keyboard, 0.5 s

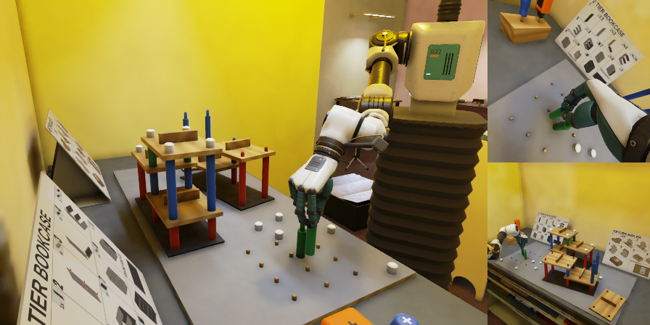R 153 325 639, 0 100 -1, -72 -1 -69, 2, tips 15 38 124, 24 55 125, 6 56 125, -9 40 58, -21 40 53. Base. Camera 450, 0 30 96, 100 -1 0

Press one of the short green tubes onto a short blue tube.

> a61 r69 w48 k1 e8 x2 thumb 1 0 0 ring -1 2 -1
